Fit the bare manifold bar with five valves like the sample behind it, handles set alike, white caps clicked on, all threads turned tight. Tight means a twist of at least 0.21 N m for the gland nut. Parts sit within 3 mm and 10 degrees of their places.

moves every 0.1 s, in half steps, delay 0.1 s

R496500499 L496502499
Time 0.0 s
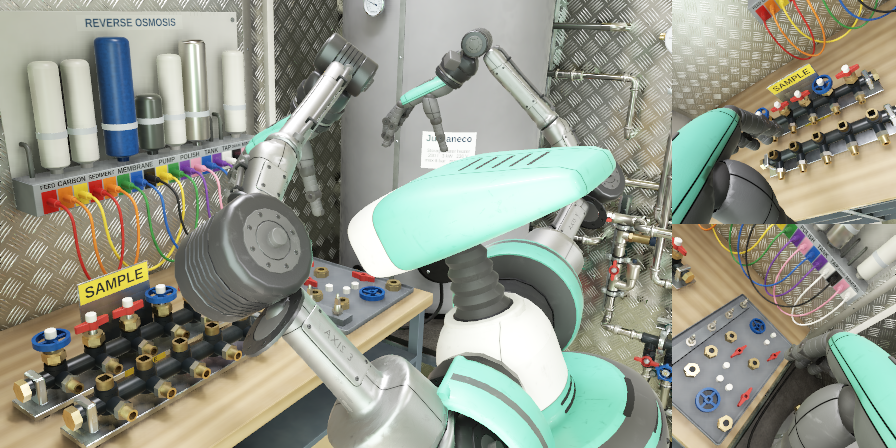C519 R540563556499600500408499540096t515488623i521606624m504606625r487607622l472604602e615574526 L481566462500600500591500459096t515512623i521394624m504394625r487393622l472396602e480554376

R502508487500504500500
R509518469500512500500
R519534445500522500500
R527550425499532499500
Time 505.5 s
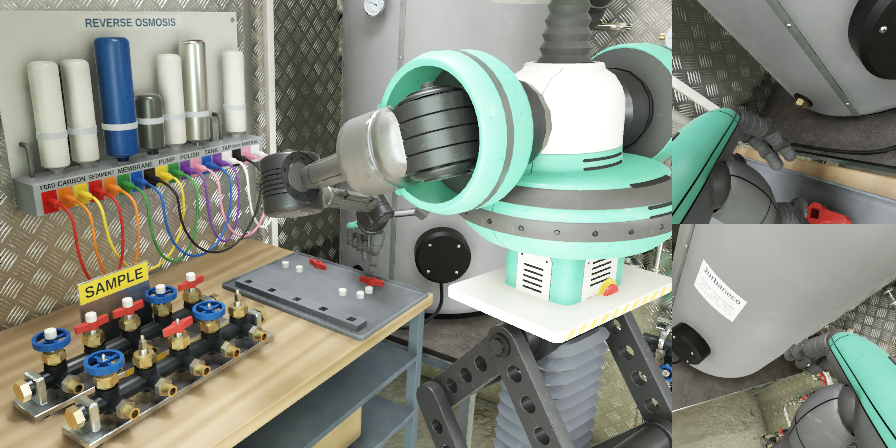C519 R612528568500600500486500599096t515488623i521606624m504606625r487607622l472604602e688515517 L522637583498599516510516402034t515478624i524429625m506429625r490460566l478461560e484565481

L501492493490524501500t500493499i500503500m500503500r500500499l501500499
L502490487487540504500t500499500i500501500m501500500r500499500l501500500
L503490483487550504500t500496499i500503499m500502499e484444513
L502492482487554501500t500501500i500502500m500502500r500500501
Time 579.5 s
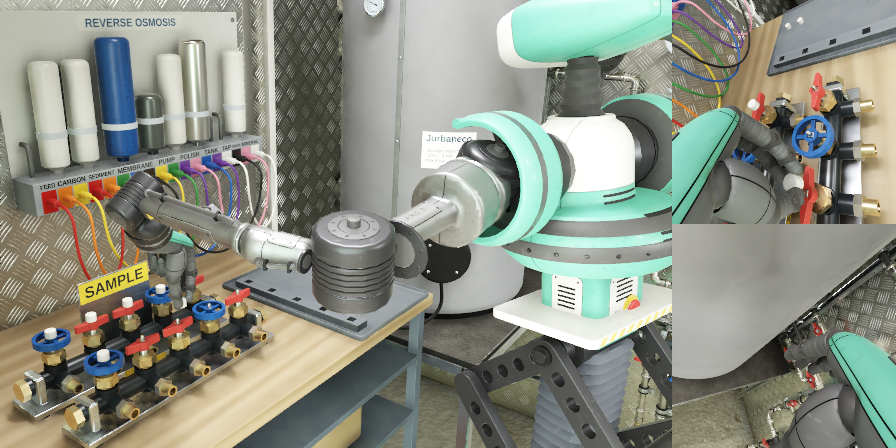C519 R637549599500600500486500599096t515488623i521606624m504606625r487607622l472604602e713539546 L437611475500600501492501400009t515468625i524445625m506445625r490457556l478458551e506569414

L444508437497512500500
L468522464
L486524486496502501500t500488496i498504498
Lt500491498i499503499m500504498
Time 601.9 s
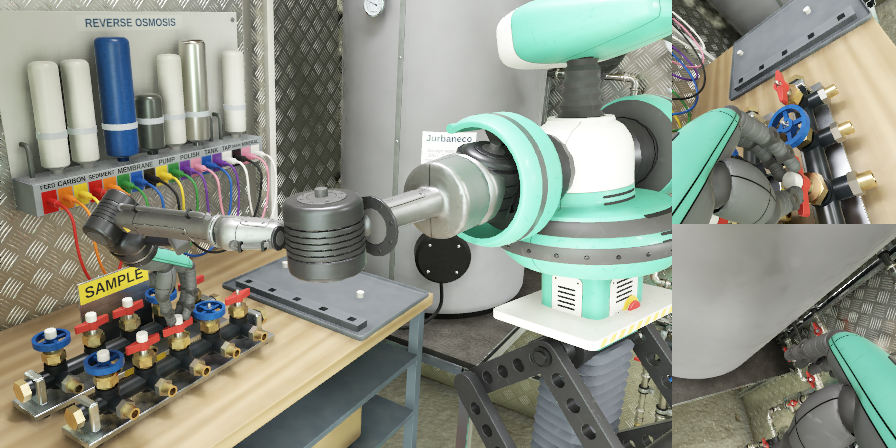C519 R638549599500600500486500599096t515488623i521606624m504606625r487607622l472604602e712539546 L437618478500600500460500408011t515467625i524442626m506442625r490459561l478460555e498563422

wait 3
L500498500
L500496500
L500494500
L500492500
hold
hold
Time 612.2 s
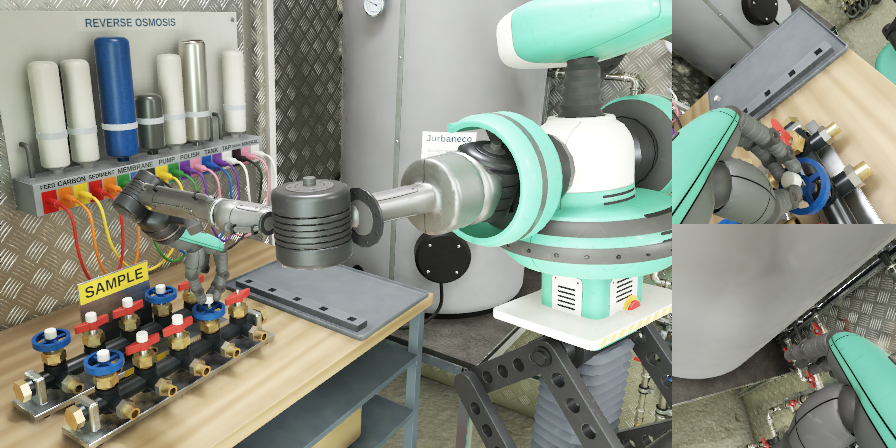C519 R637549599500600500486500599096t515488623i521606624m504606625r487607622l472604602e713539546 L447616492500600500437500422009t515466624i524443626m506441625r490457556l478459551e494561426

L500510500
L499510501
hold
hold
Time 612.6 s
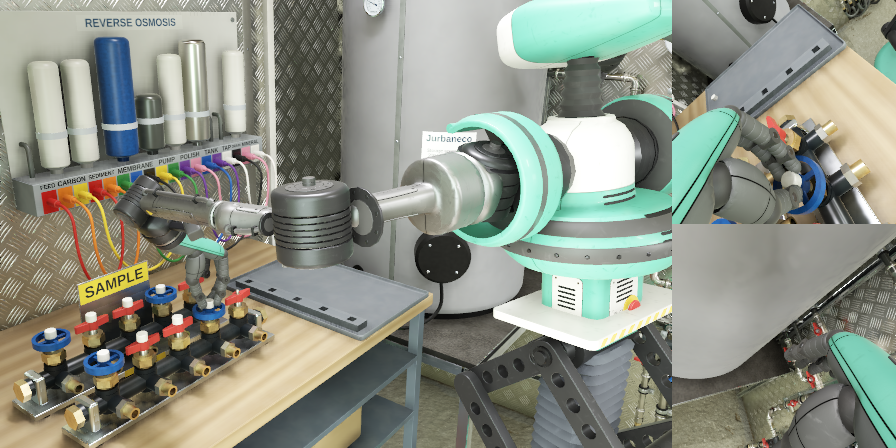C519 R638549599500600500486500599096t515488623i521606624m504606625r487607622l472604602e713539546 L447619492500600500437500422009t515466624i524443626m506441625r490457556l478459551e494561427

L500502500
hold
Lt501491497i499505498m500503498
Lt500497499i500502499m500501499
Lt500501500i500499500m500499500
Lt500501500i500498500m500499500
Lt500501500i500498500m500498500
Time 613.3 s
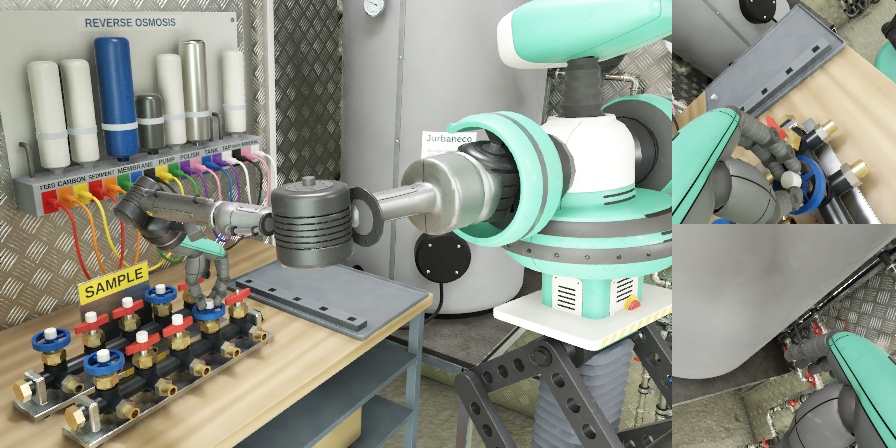C519 R638549599500600500486500599096t515488623i521606624m504606625r487607622l472604602e713539546 L447619492500600500437500422012t515468625i524442626m506440625r490457556l478459551e494561427

Lt500502500i500497500m500497500
Lt500505500i500493500m500494501r500501501l500501501
Lt500508500i500490500m500492501r500501502l500501504
Li500493500r500502506l500501503
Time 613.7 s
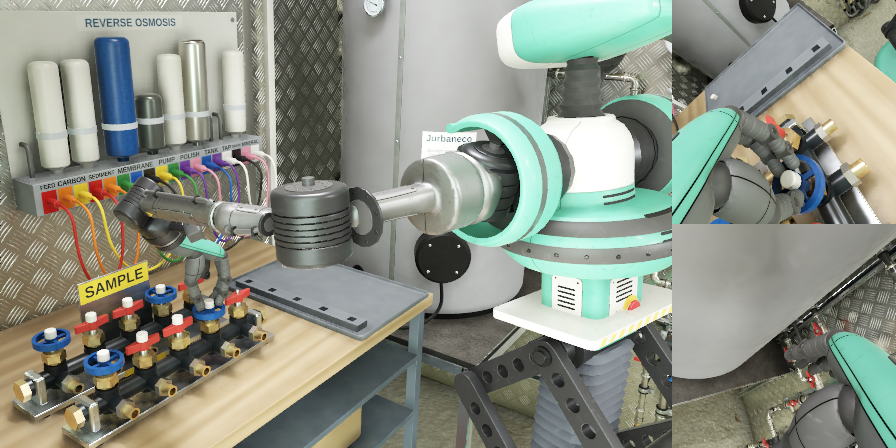C519 R638549599500600500486500599096t515488623i521606624m504606625r487607622l472604602e713539546 L447619492500600500437500422021t515471625i524436625m506435625r490458557l478459552e494561427

Lr500501504l501501506
hold
Lt501500500r500500502l501501504
L500496500
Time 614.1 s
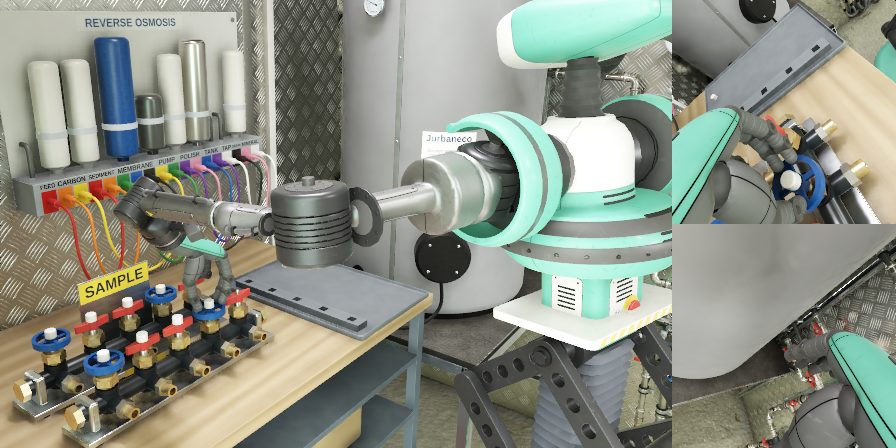C519 R638549599500600500486500599096t515488623i521606624m504606625r487607622l472604602e713539546 L447619492500600500437500422030t514476624i524431626m506431626r490459561l479461558e494561427

L500486500r500500502l500500501
L501474501r500500502
L507472510r500500502
L513478518r500500502
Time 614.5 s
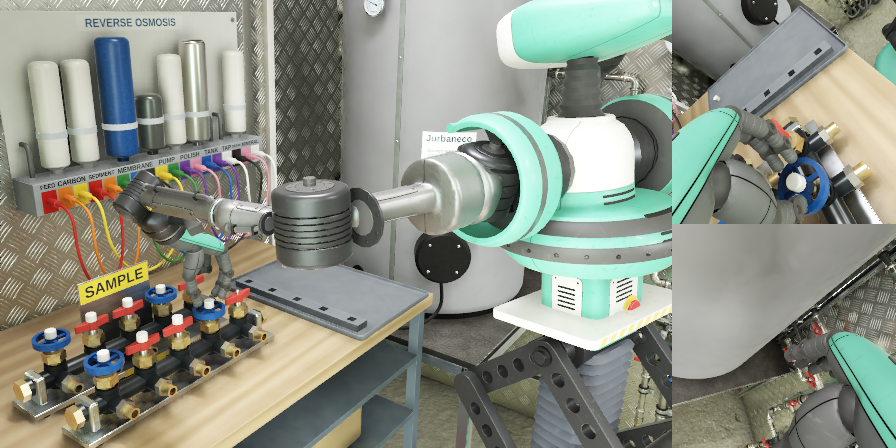C519 R637549599500600500486500599096t515488623i521606624m504606625r487607622l472604602e713539546 L447616492500600500437500422030t515476624i524431626m506431626r490459564l479461559e494561426

L518488524
L518496524
L513504516
L504510504501500501500
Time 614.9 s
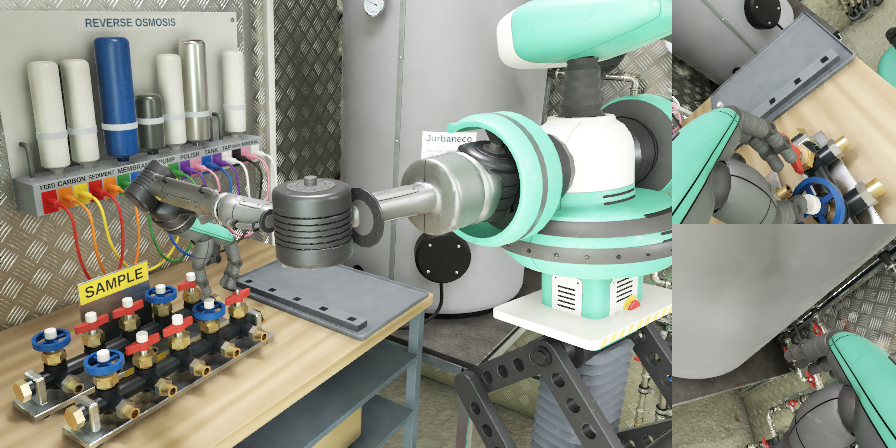C519 R638549599500600500486500599096t515488623i521606624m504606625r487607622l472604602e713539546 L450614497500600499437500422030t515476624i524431626m506431626r490459566l479461560e494561426

L500514500
L499516499
L500510500
Lt499500500
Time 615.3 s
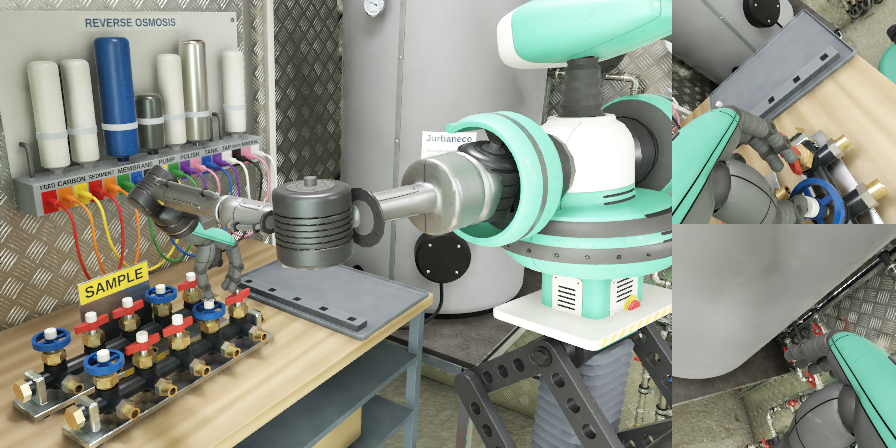C519 R638549599500600500486500599096t515488623i521606624m504606625r487607622l472604602e713539546 L450616497499600500437500422030t516476624i524431626m506431626r490459566l479461560e494561426

hold
hold
L499512499
L500516500t499499500
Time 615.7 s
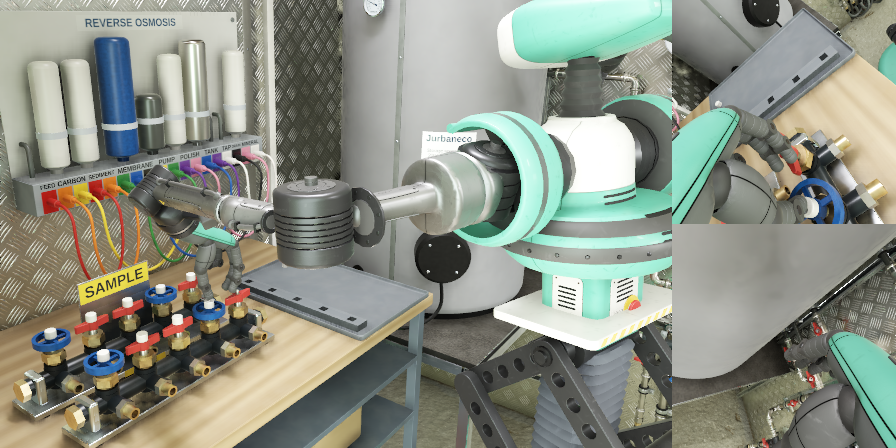C519 R638549599500600500486500599096t515488623i521606624m504606625r487607622l472604602e713539546 L450616497499600500437499422030t515476624i524431626m506431626r490459566l479461560e494561426

L500520500
L500526500
L497528500
L499532499t499497500
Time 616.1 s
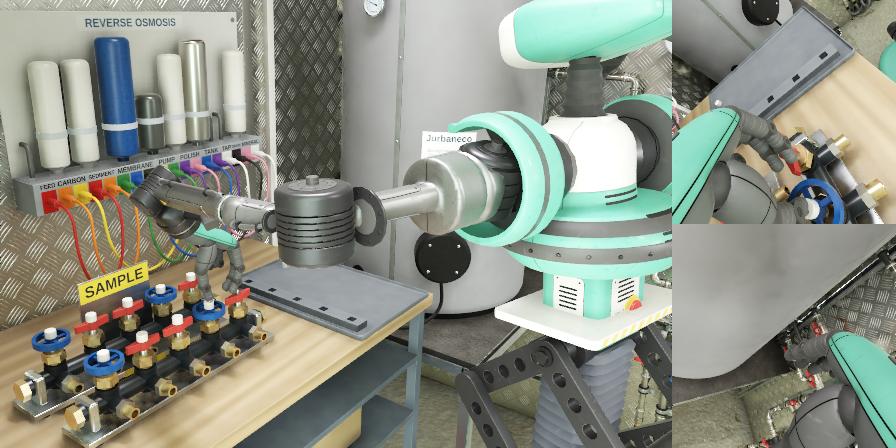C519 R638549598500600500486500599096t515488623i521606624m504606625r487607622l472604602e713539546 L451616497498600500438499422032t516478624i524431626m506431626r490459566l479461560e494561426

L499532499501500496500t498496500
L497530497t498495500
L497524497
L497516497t498494500
L497510497t498494500
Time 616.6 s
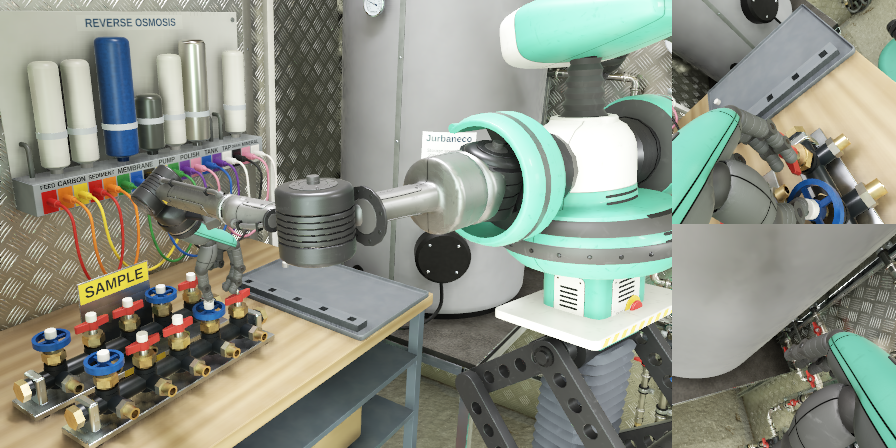C519 R638550598500600500486500599096t515488623i521606624m504606625r487607622l472604602e713539546 L451616497498600499438498422032t515478624i524431626m506431626r490459566l479461560e494561426

L499506499
L499506499t498495500
hold
hold
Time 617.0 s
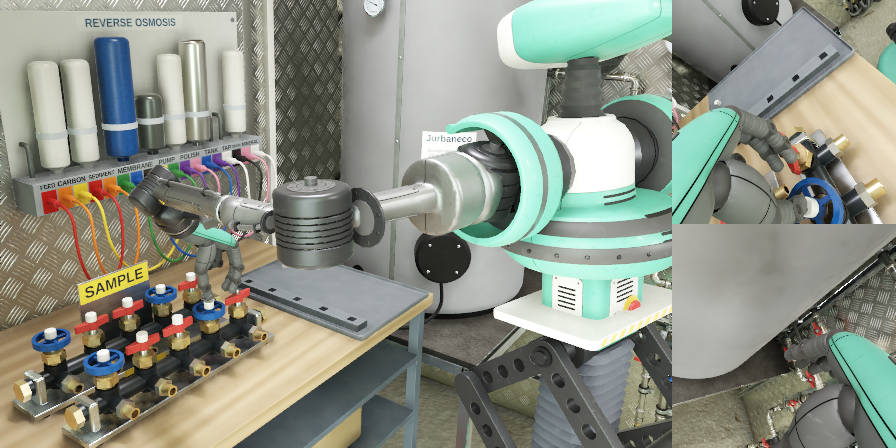C519 R638549599500600500486500599096t515488623i521606624m504606625r487607622l472604602e712539546 L450616497499600499438499422030t515475625i524431626m506431626r490459566l479461560e494561426

hold
Lt499497499
L499506501
L497496500
L496486496
L490486487t500501500
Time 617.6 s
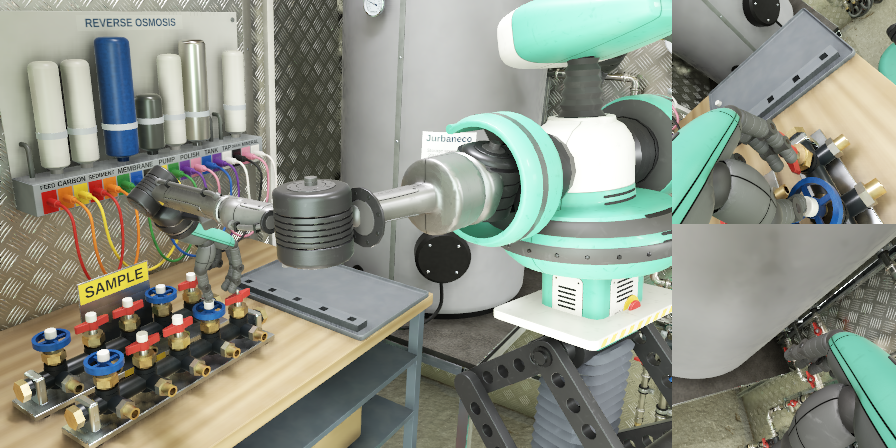C519 R638549599500600500486500599096t515488623i521606624m504606625r487607622l472604602e713539546 L450616497500600500438499422028t514474624i524431626m506431626r490459566l479461560e494561426

L486494477t501503500
L486506477
L489514483
L493522493
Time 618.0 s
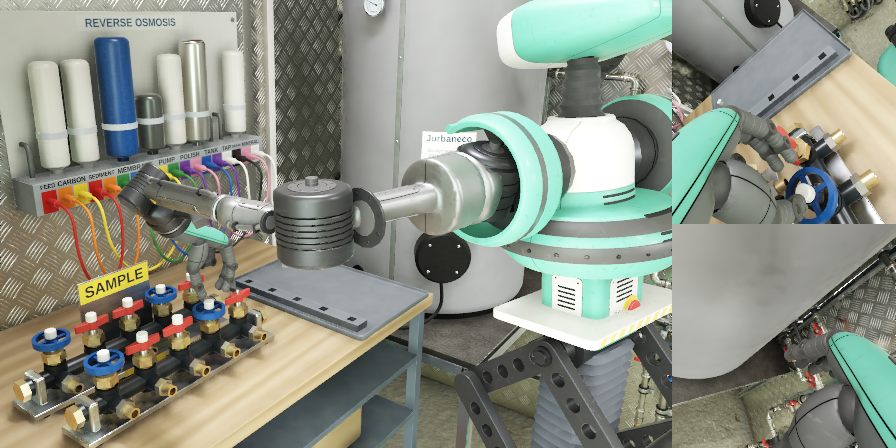C519 R638549599500600500486500599096t515488623i521606624m504606625r487607622l472604602e713539546 L448614493500600500438500422029t515475624i524431626m506431626r490459566l479461560e495561426

L497524497
L499518499
hold
hold
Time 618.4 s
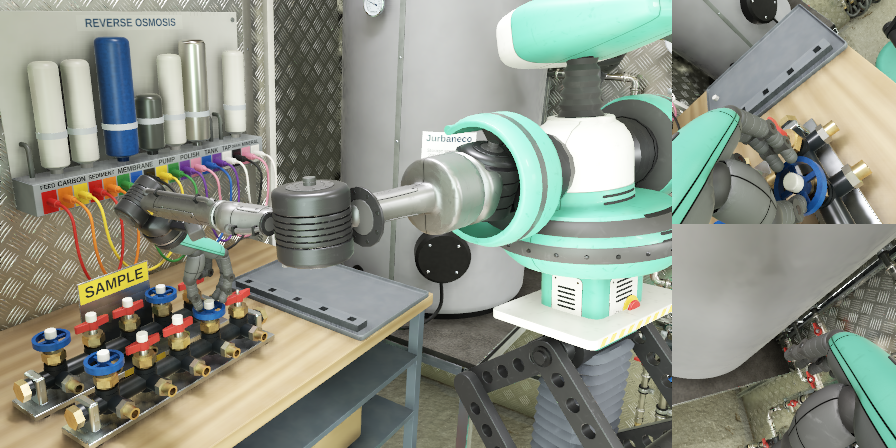C519 R637549599500600500486500599096t515488623i521606624m504606625r487607622l472604602e713539546 L447619492500600500437500422030t515476624i524431626m506431626r490459566l479461560e494561426

hold
Lt500495500i500506500m500506500
hold
Li500506500m500506500
Lt500496500i500506500m500506500
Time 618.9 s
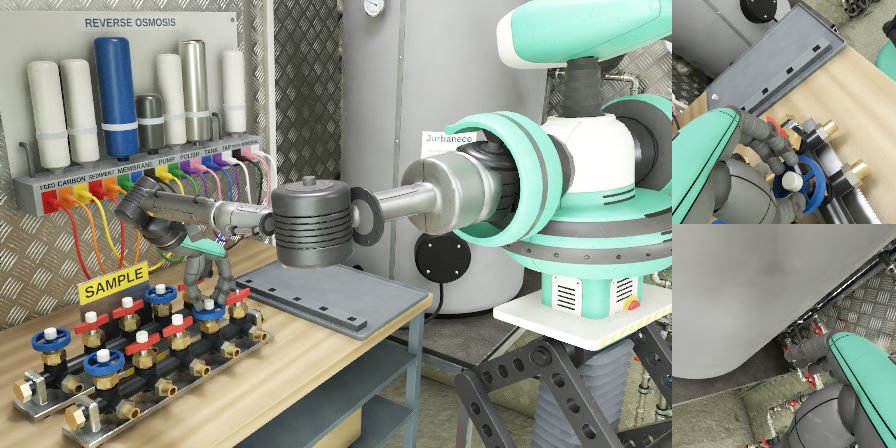C519 R638549599500600500486500599096t515488623i521606624m504606625r487607622l472604602e713539546 L447619492500600500437500422022t515472624i524435626m506435626r490459566l479461560e494561426

Li500506500m500506500
Lt500496500i500506499m500506499
Lt500496500i500506499m500506499
Lt500499499i499502499m500502499
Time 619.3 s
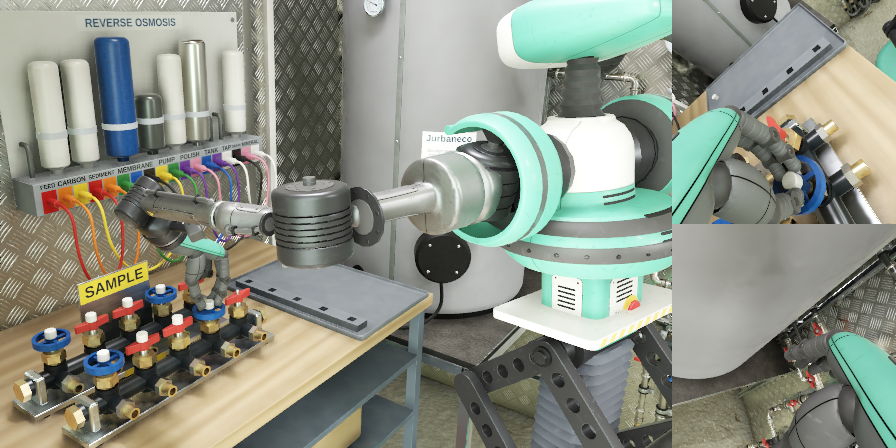C519 R638549599500600500486500599096t515488623i521606624m504606625r487607622l472604602e713539546 L447619492500600500437500422012t515469624i524442626m506442626r490459566l479461560e494561426

Lt500496499m500502499r500500499l500500498
Lr500500497
Ll501500497
Li500502500r500500497
Ll500499498
